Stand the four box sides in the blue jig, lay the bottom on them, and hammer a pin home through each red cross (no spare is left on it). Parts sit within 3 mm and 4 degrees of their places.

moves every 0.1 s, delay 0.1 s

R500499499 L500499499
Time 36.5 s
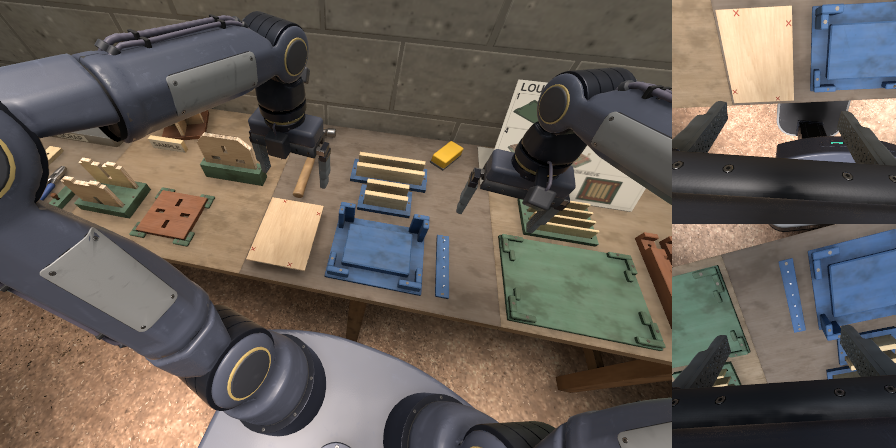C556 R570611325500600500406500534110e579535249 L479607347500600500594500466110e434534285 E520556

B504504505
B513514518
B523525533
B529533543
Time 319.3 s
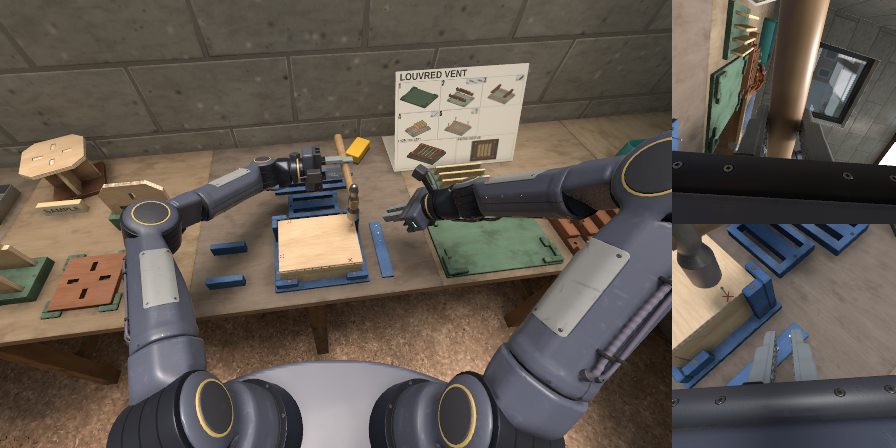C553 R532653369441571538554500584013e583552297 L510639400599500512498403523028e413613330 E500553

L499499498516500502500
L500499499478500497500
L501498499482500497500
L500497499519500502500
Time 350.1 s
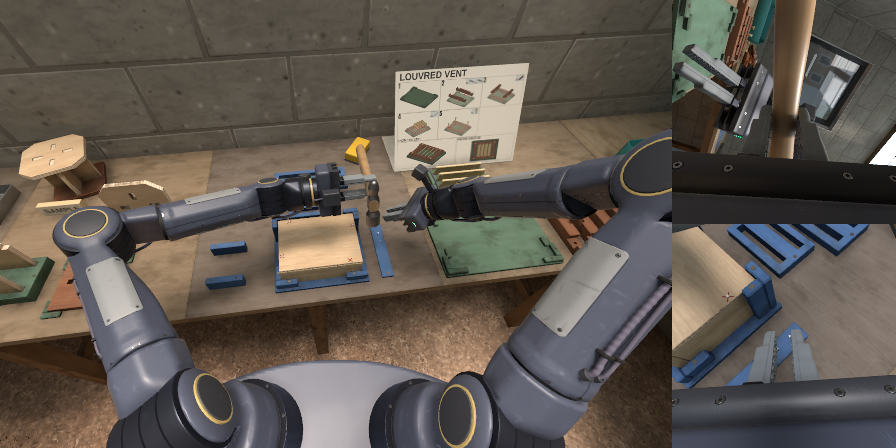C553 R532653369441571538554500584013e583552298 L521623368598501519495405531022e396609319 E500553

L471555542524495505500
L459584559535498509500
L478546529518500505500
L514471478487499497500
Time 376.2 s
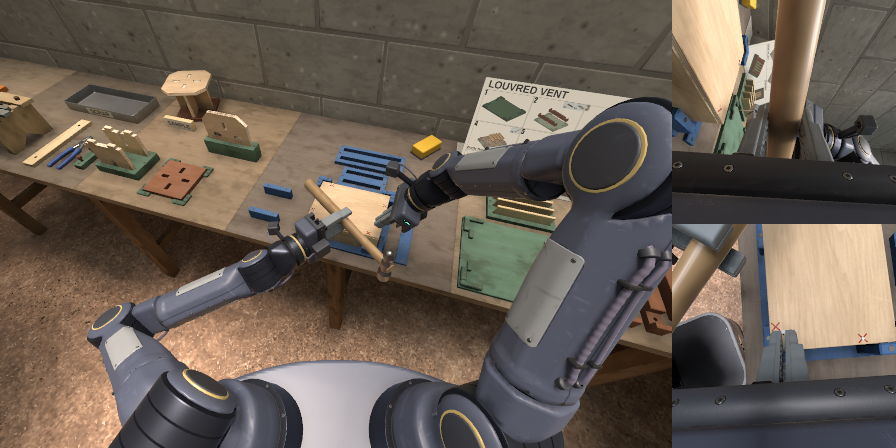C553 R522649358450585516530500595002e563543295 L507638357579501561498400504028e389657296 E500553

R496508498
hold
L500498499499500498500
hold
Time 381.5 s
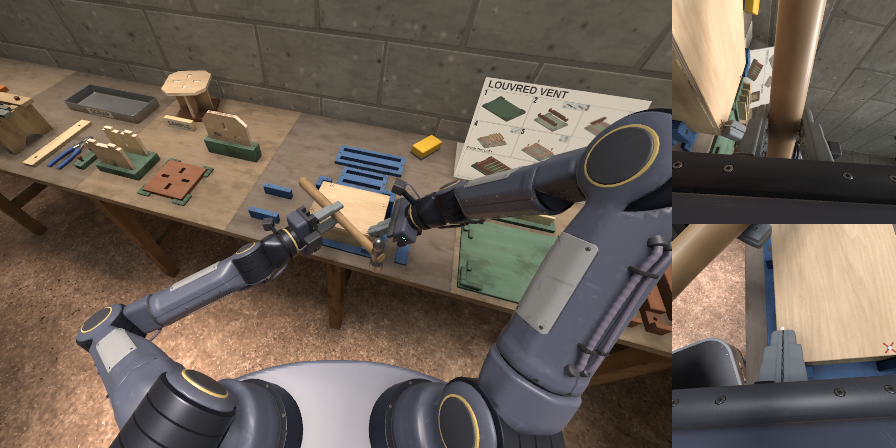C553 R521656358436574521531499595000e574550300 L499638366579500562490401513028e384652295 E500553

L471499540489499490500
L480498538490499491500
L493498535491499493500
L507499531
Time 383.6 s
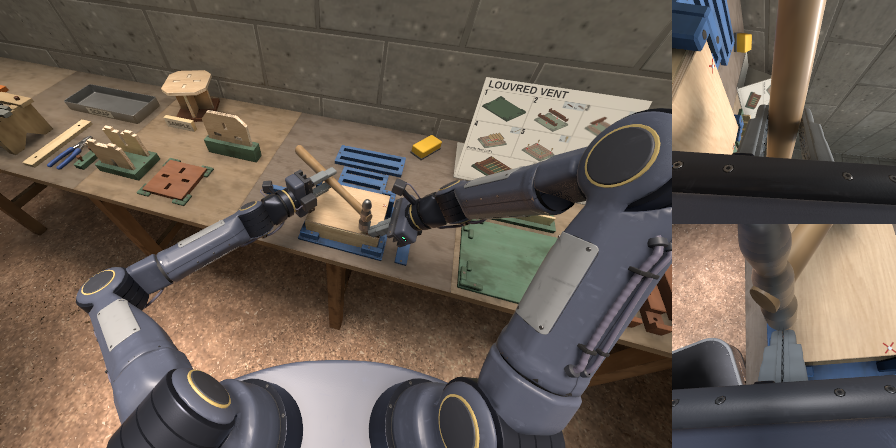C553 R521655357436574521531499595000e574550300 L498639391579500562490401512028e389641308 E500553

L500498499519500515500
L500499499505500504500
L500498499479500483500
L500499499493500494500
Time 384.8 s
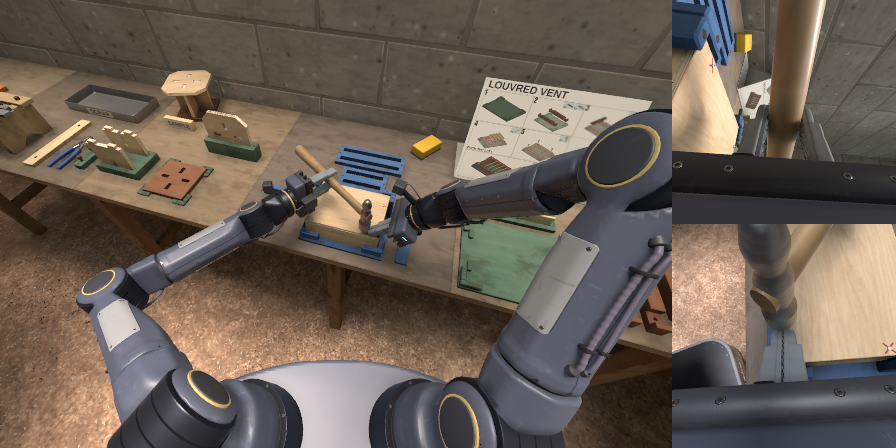C553 R521655357436573521531499595000e574550300 L498639391579500562490401512028e389641308 E500553

L500498499519500514500
L500499499505500504500
L500499499475500481500
L500498499474500479500
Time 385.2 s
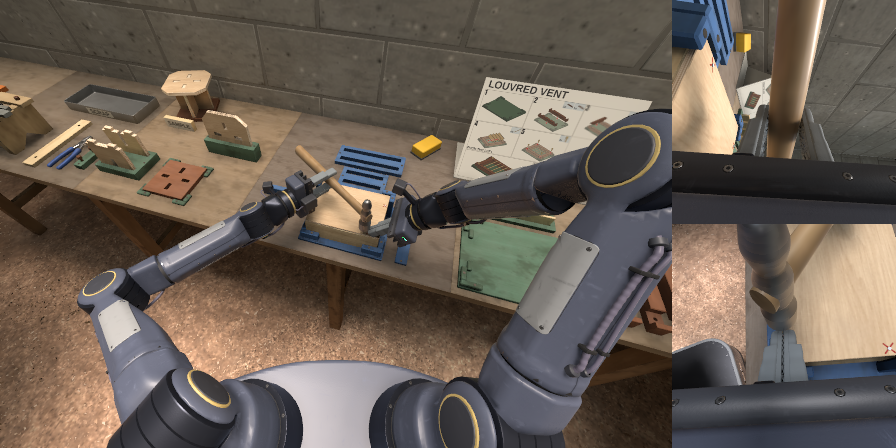C553 R521655357436573521531499595000e574550300 L498639391579500562490401512028e389641308 E500553

hold
L501499499498500498500
hold
hold
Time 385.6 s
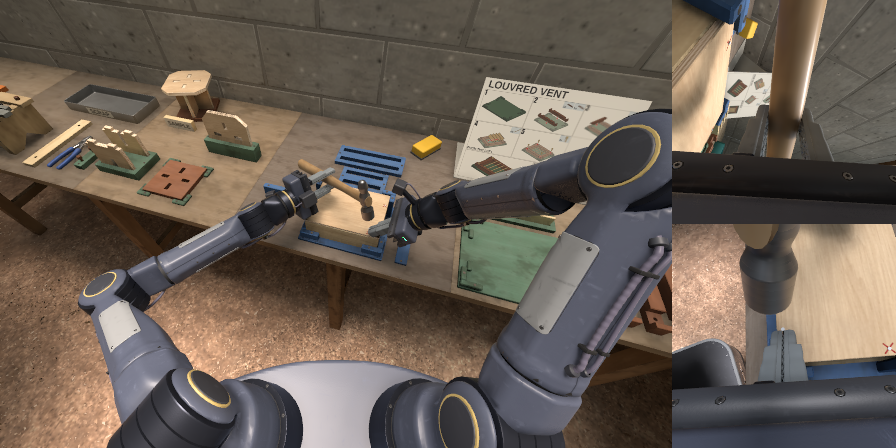C553 R521655357436573521531499595000e574550300 L498639391579499562477407528028e389641308 E500553

hold
L501498500503500502500
L502498500519500515500
L501498499529500523500
L500499499505500504500
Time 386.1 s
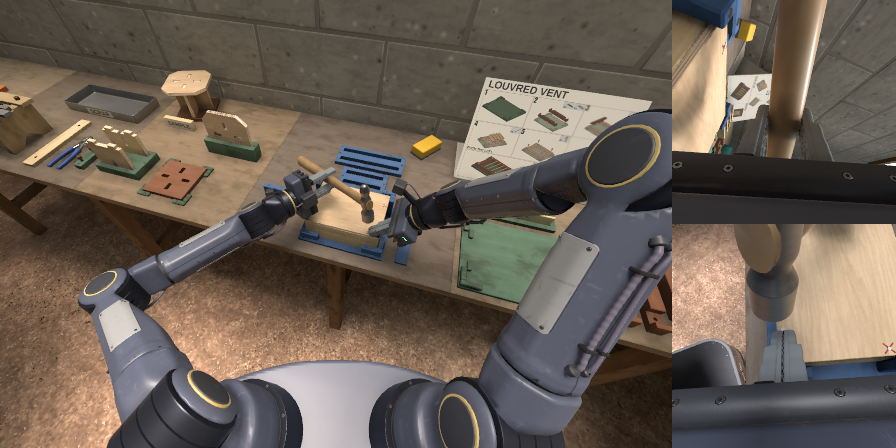C553 R521655357436573521531499595000e574550300 L499639391579500562492401510028e389640308 E500553

L500499499479500483500
L501499499493500494500
L501498499519500515500
L501499499505500504500
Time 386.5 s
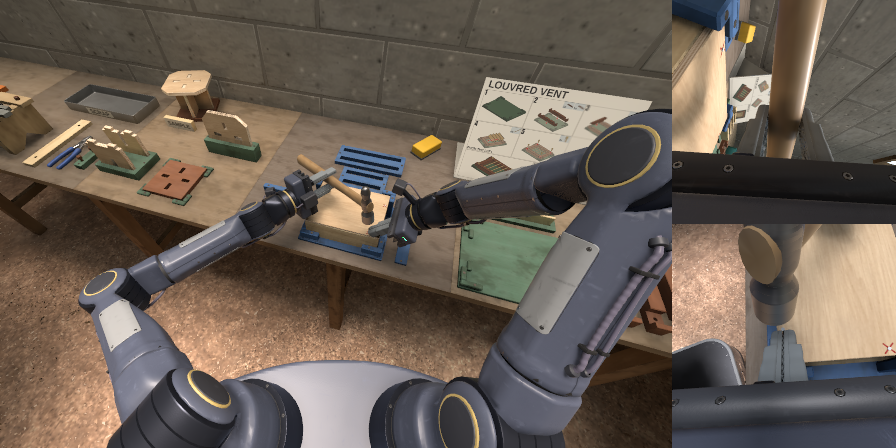C553 R521655357436573521531499595000e574550300 L499639391579500562492401510028e389640308 E500553

L500499499479500483500
L500499499493500495500
L500498499519500515500
L501498499505500504500
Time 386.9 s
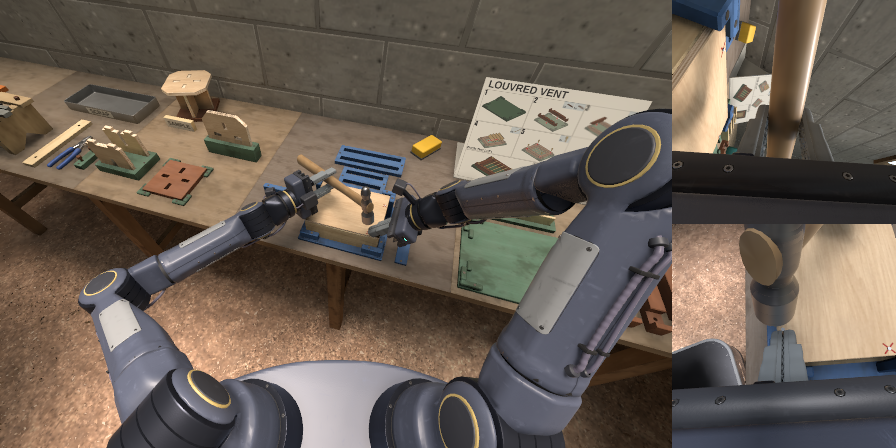C553 R521655357436573521531499595000e574550300 L499639391579500562492401510028e389640309 E500553

L500498499478500482500
L500499499493500494500
L500499499519500514500
L501499499505500504500
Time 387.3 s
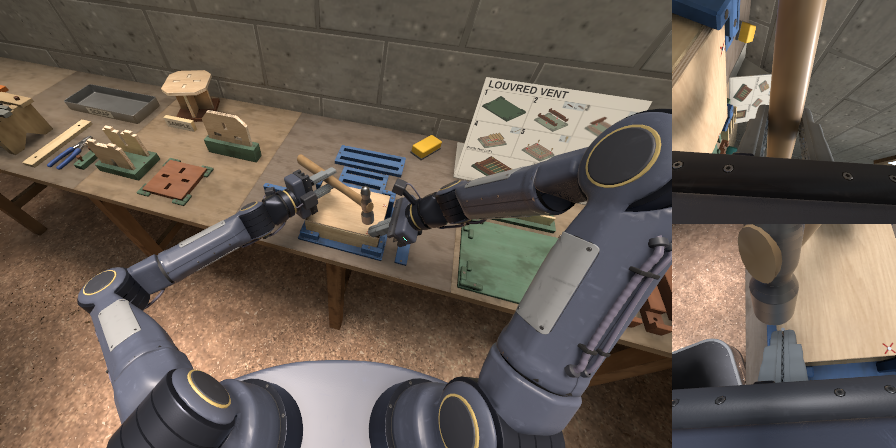C553 R521655358435573521531499595000e574550300 L499639391579500562492401511028e389640308 E500553

L501498499479500483500
L501498499494500495500
L500499499519500515500
L500499499505500504500
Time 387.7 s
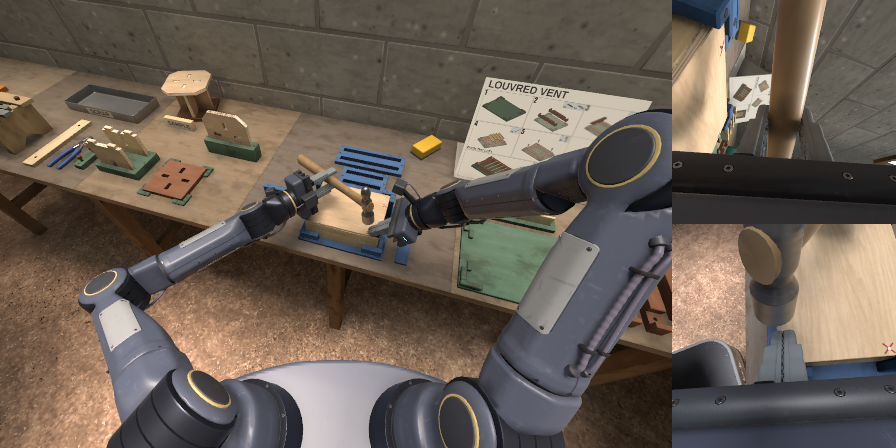C553 R521655358435573521531499595000e574550300 L499639391579500562492401510028e389640309 E500553

L500499499479500483500
L500498499493500494500
L500498499518500514500
L501499499505500504500
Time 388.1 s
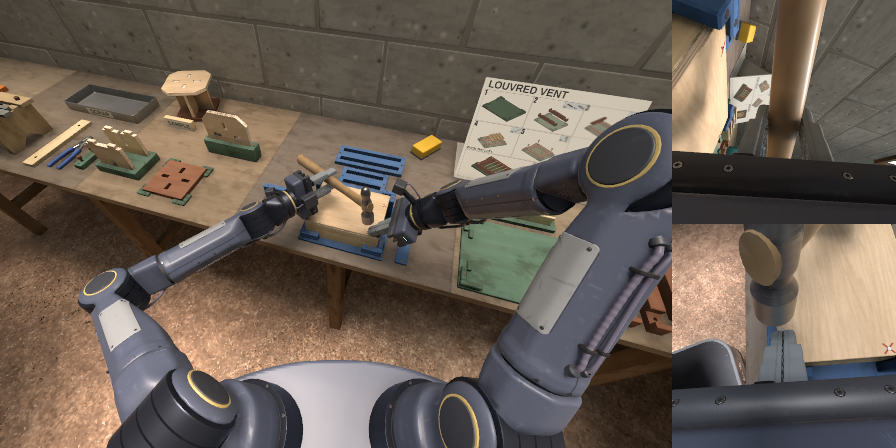C553 R521655358435573521531499595000e574550300 L499639391579500562492401511028e389640308 E500553

L501499499476500481500
L500498499475500480500
L500498499489500491500
hold
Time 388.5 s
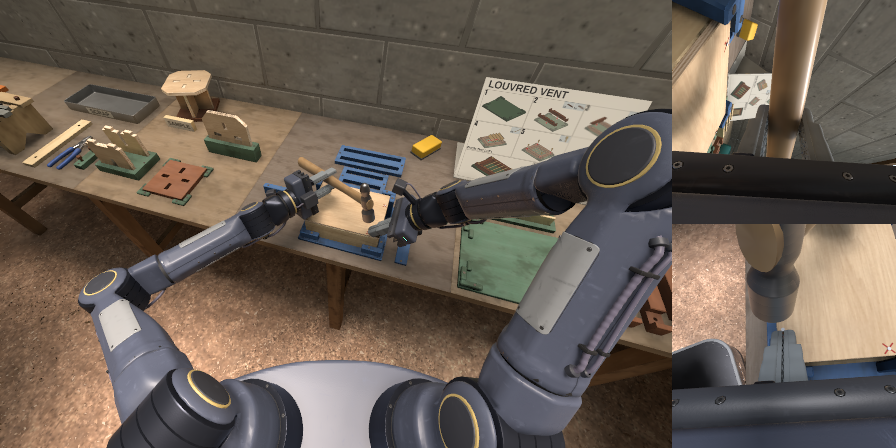C553 R521655358435573521531499595000e574550300 L499639391579500562478406528028e389641308 E500553

hold
R500499499500500500500
hold
hold
hold
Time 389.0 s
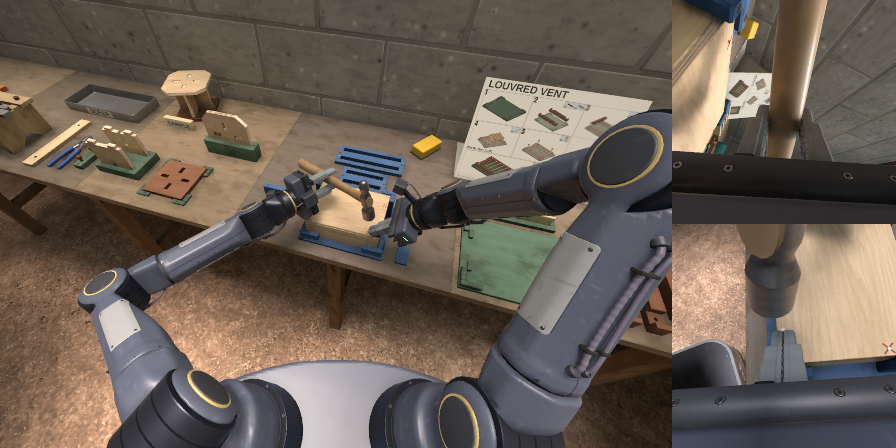C553 R521655357435573521531499595000e574550300 L499639391579500562478406528028e389641308 E500553

R500500499500500500513
L500499499
hold
hold
hold
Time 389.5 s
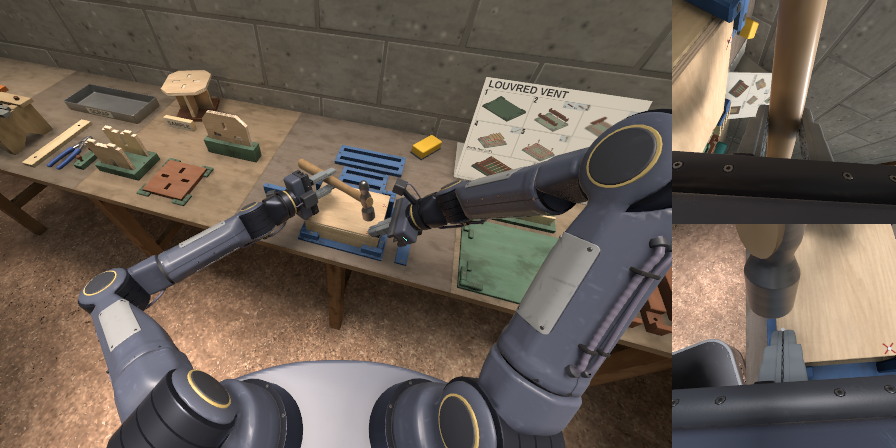C553 R521655357435573521531499595008e574550300 L499639390579500562478406528028e389641308 E500553

hold
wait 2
R502499498 L501498498
R505497497500500499500 L504497495499501498500
R508495497499500498500 L507496494
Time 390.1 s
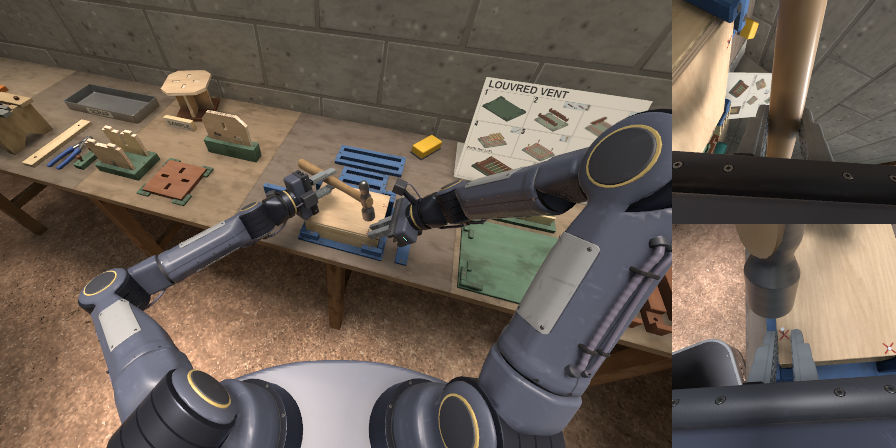C553 R521655357435573521531499595013e574549299 L499639390579500562478406528028e390641308 E500553

R509491496 L508493496
R512490498 L507493498
R517491501 L504495499
R518494507500499500500
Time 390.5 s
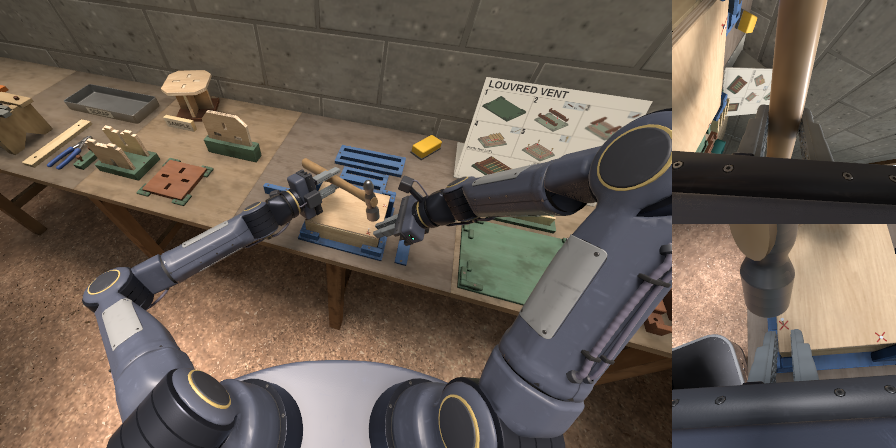C553 R526652356437574521531500595013e575547296 L502637389579499561478407528028e391641309 E500553

R516498515500494501500
R513500524501489503500
R513503531501485504500
R512504531500485503500
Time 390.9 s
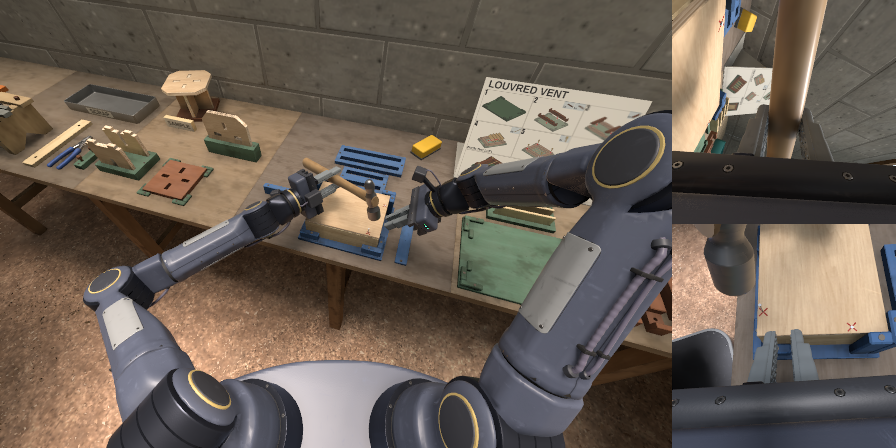C553 R532651364433573514520500598013e576553304 L502637389579499561478407528028e391641309 E500553

R508504523500488502500
R505502514501492501500
R502500505501497501500
hold
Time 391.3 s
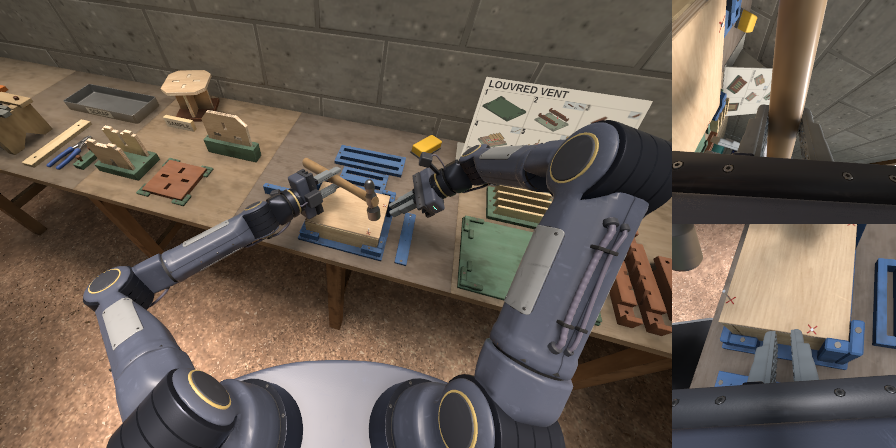C553 R536653373430571503505500600013e576561311 L502637389579499561478407528028e391641309 E500553

hold
L499502499
L498505500502499502500
L498505500518499515500
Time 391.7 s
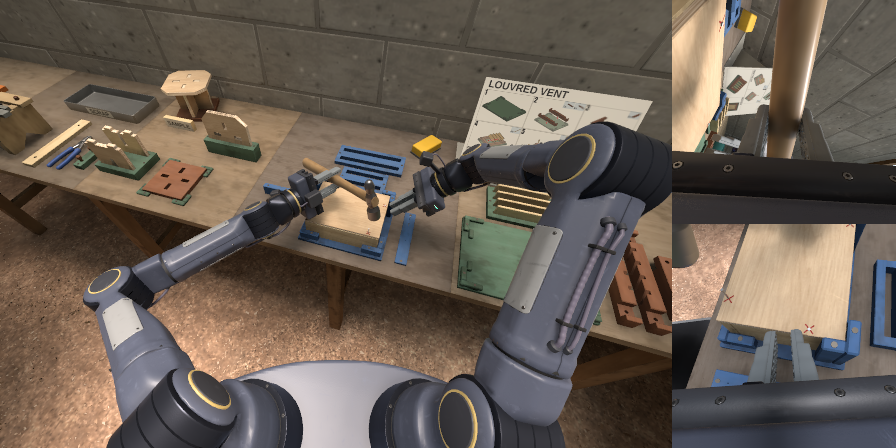C553 R536653373429571503505500600013e576561311 L502638389579499561478406527028e391642309 E500553

L499501499530500523500
R500499499 L500499499507500505500
L500498499478500483500
L500498499493500494500
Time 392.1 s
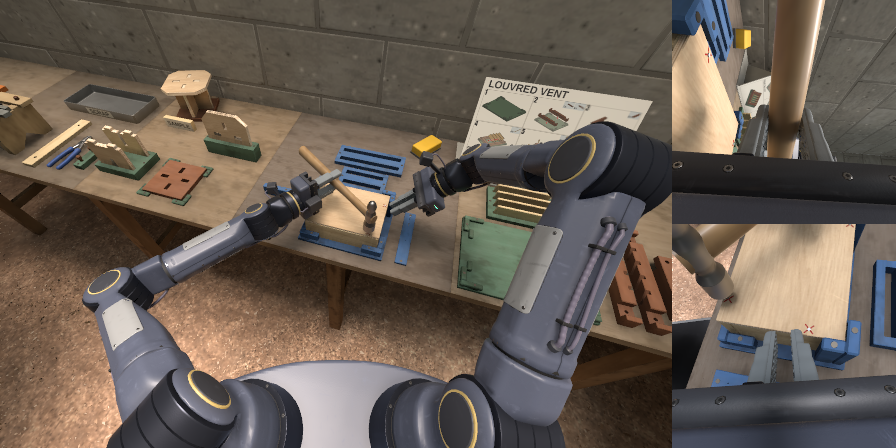C553 R536653373429571504505500600013e576561311 L501639389579500562491401511028e391642309 E500553

L500498498518500514500
L500499498505500504500
L501497499479500483500
L500498499494500495500
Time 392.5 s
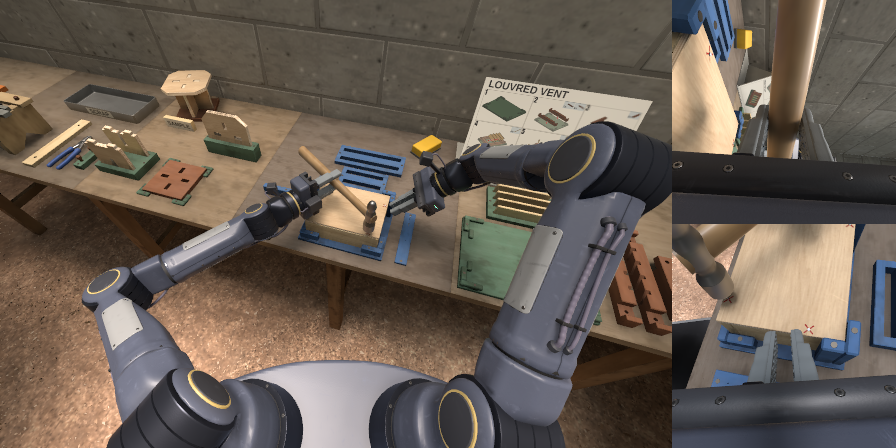C553 R536653373429571504505500600013e576561311 L501639389579500561491401512028e391642309 E500553

L500499499520500515500
L500498498506500504500
L501496499479500483500
L500497499493500494500
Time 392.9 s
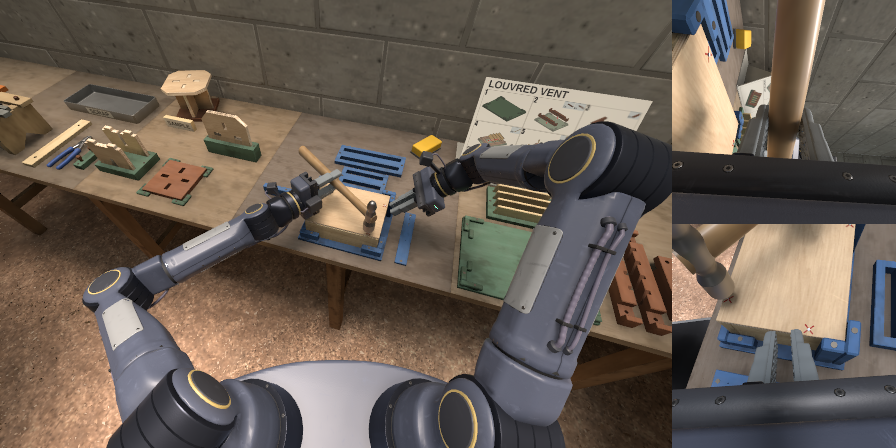C553 R536653373429571504505500600013e576561311 L501638389579500561491401511028e391642309 E500553

L499501499519500515500
L500499499505500504500
L502493498479500483500
L501497498493500494500
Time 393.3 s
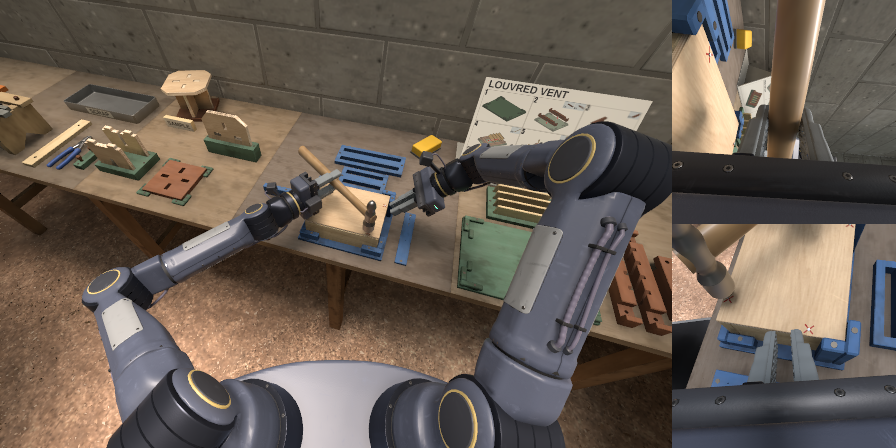C553 R536653373429571504505500600013e576561311 L501638389579500561491401511028e391641309 E500553

L499503499519500515500
L499499499505500504500
L502491498479500483500
L501496498493500494500
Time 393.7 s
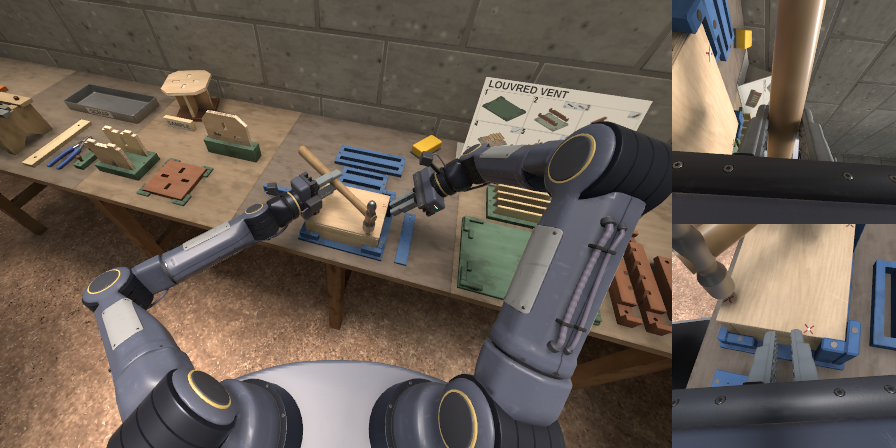C553 R536653373429571504505500600013e576561311 L501638389579500562491401512028e391641309 E500553

L498506500519500515500
L500500499505500504500
L503488497479500483500
R500499499 L501495498494500494500
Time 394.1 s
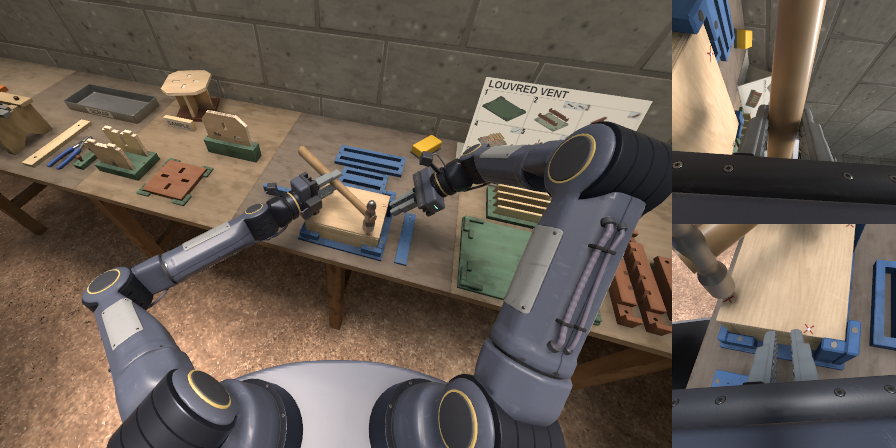C553 R536653373429571504505500600013e576561311 L502637389579500561491401512028e391640309 E500553

L497509501519500514500
L500501499505500504500
L504484496479500483500
L502493497493501495500
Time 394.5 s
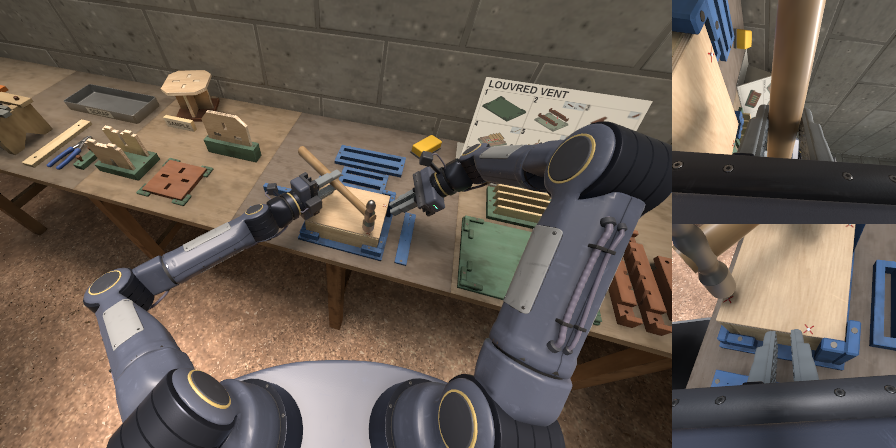C553 R536653373429571504505500600013e576561311 L502637389579499562490401512028e391640309 E500553

L496513501519500515500
L499501499505500504500
L505480495479500483500
L503492497493500494500
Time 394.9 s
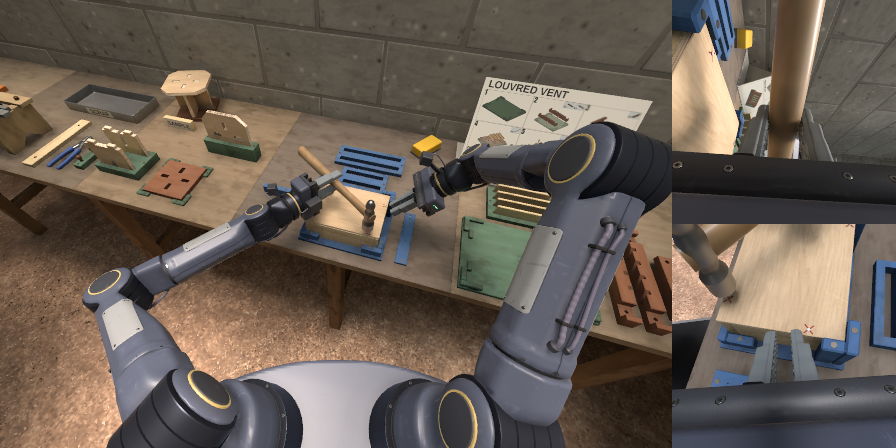C553 R536653373429571504505500600013e576561311 L502636388579500561491401512028e390639310 E500553

L495519503518500514500
L494515504506500504500
L500493499477500481500
L503487496475500480500
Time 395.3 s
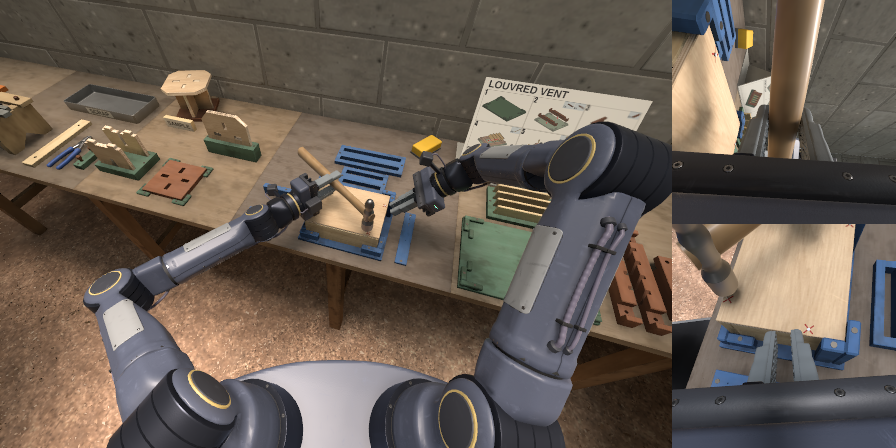C553 R536653373429571504505500600013e576561311 L501639389579499561490401512028e391642309 E500553

L502493497488500491500
hold
hold
L507482494
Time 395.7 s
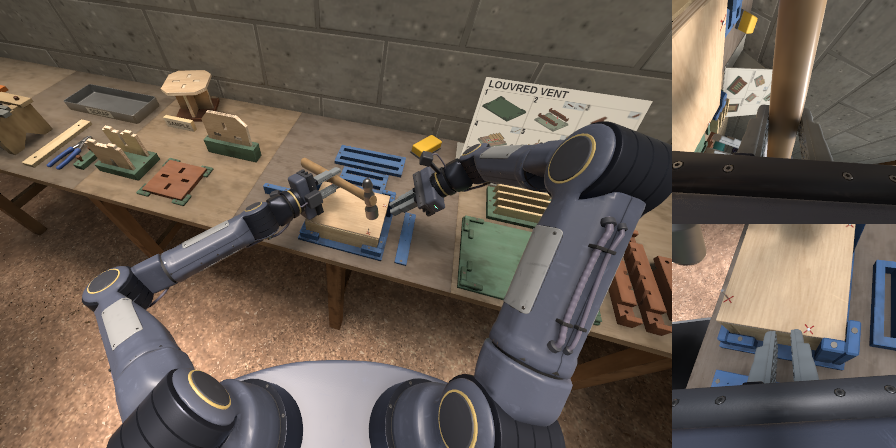C553 R536653373429571504505500600013e576561311 L502637389579500562478407528027e391641309 E500553

L511472489502501501500e501487507
L503500495518501514500
L492533504530500523500
L498506501507500504500
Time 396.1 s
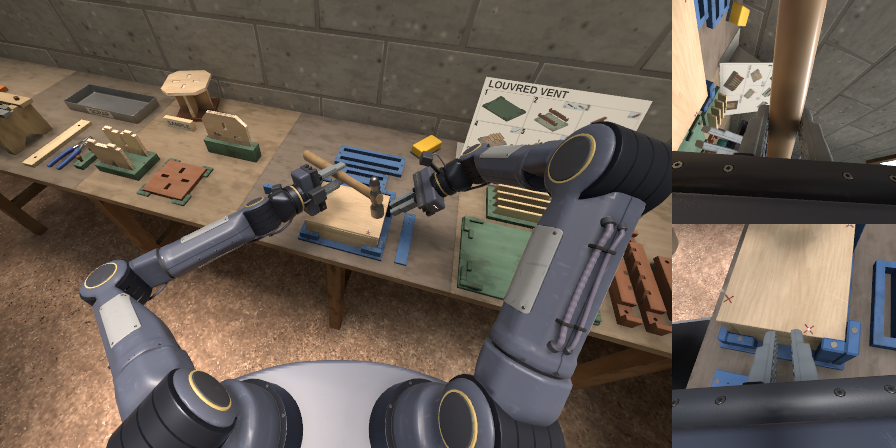C553 R536653373429571504505500600013e576561311 L503635388579500561492401511027e390642309 E500553

L510463491478500483500
L505487495492500495504
L492533504518500514500
L496510502505500503504
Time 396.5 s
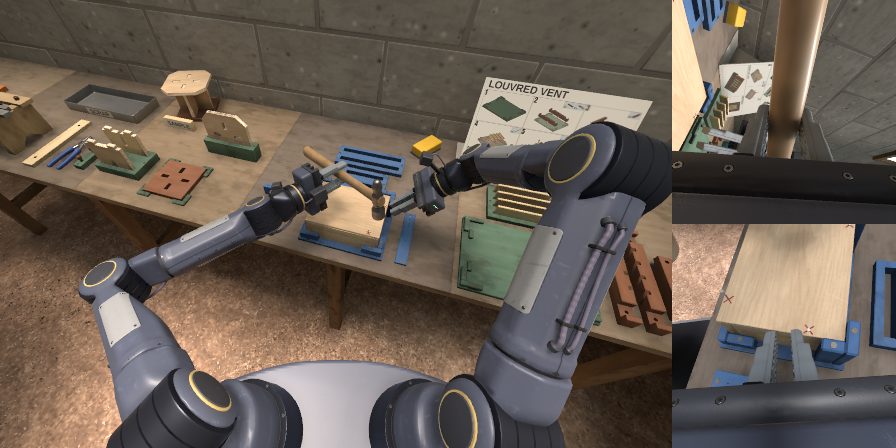C553 R536653373429570504505500600013e576561311 L504634387579500561491401513027e390641309 E500553

L510461491480500484504
L506485494494500495500
L491538505519500515500
L495514503505500504504
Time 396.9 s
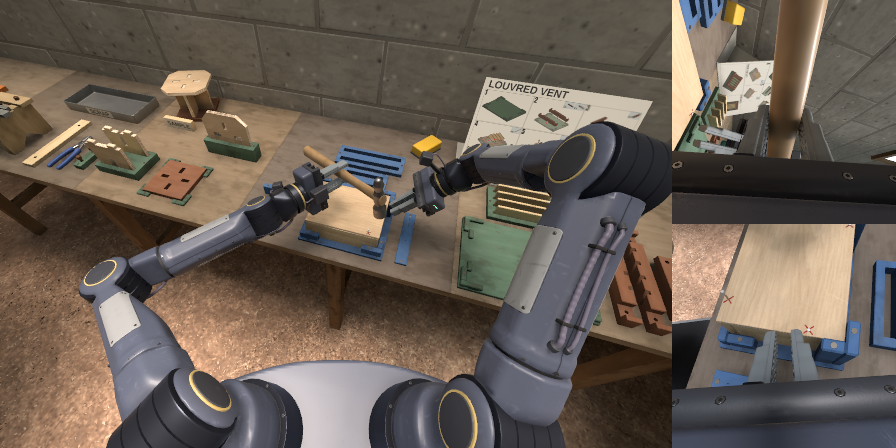C553 R536653374429570504505500600013e576561311 L504634387579500561491401511027e391642309 E500553

L511460490479500484504
L506485493494500495500
L490538504519500514504
L495514503505500503504
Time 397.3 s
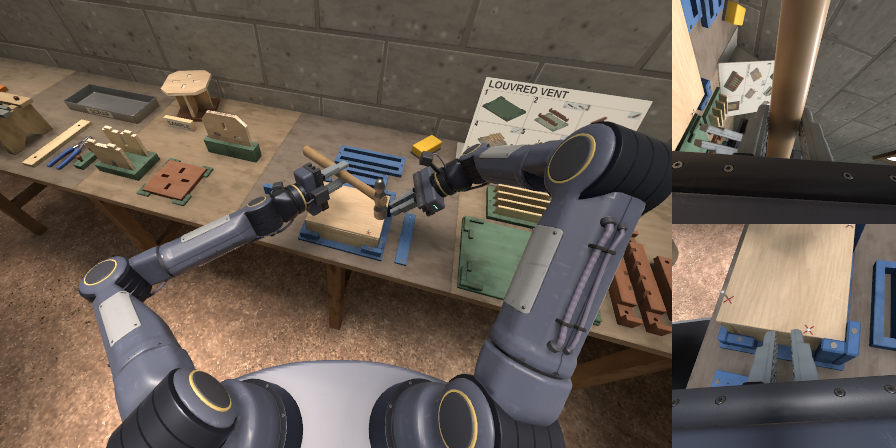C553 R536653374429570504505500600013e576561311 L504634386579500562490401512027e391642309 E500553

L511461491481501486504
L506485493495501497500
L490537505519500515504
L495513503505499503504
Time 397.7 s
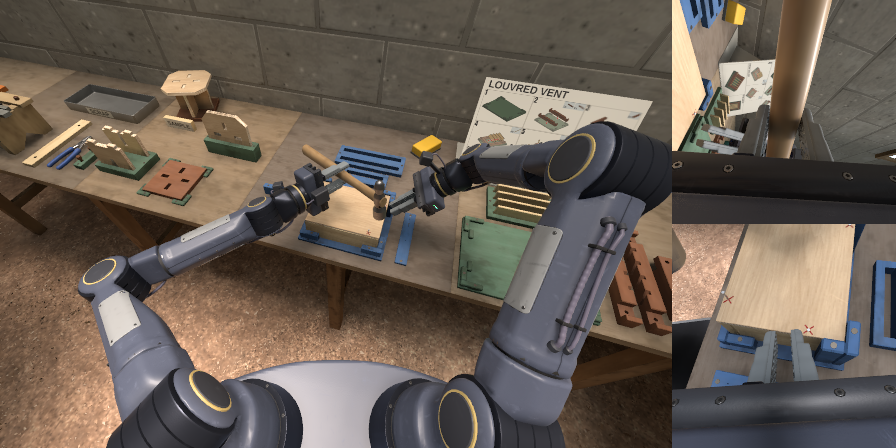C553 R536653374429570504505500600013e576561311 L504634386579500561491401511027e390641309 E500553

L511460491480500484504e504483511
L507484493494500495500e501493504
L489542505519500515504e500527487
L486539509505500504504
